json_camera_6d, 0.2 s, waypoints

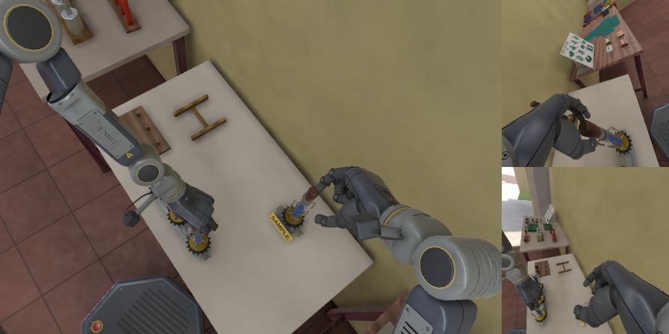R 117 58 593, -52 28 81, 12 -91 39, 24, tips 15 20 124, 15 74 125, 7 43 74, -10 40 66, -22 39 60. L -139 139 889, -11 39 92, -88 -46 9, 37, tips 15 -21 125, 23 -72 125, 6 -73 126, -10 -40 65, -21 -39 59. Base. Camera 1946, 10 -38 -92
{"right": {"position": [0.117, 0.058, 0.593], "rotation": [-0.848, -0.297, -0.439, 0.117, -0.913, 0.392], "gripper": 0.024, "thumb": [0.015, 0.020, 0.124], "index": [0.015, 0.074, 0.125], "middle": [0.007, 0.043, 0.074], "ring": [-0.010, 0.040, 0.066], "little": [-0.022, 0.039, 0.060]}, "left": {"position": [-0.139, 0.139, 0.889], "rotation": [-0.455, 0.800, -0.392, -0.884, -0.459, 0.091], "gripper": 0.037, "thumb": [0.015, -0.021, 0.125], "index": [0.023, -0.072, 0.125], "middle": [0.006, -0.073, 0.126], "ring": [-0.010, -0.040, 0.065], "little": [-0.021, -0.039, 0.059]}, "base": [0.000, 0.000, 0.000]}

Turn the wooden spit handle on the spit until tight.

{"right": {"position": [0.119, 0.059, 0.593], "rotation": [-0.849, -0.297, -0.437, 0.117, -0.912, 0.392], "gripper": 0.024, "thumb": [0.015, 0.020, 0.124], "index": [0.015, 0.073, 0.125], "middle": [0.006, 0.044, 0.073], "ring": [-0.010, 0.040, 0.066], "little": [-0.021, 0.039, 0.059]}, "left": {"position": [-0.136, 0.138, 0.888], "rotation": [-0.256, 0.883, -0.394, -0.961, -0.275, 0.009], "gripper": 0.037, "thumb": [0.015, -0.021, 0.125], "index": [0.023, -0.073, 0.125], "middle": [0.006, -0.072, 0.125], "ring": [-0.010, -0.040, 0.066], "little": [-0.021, -0.039, 0.059]}, "base": [0.000, 0.000, 0.000]}
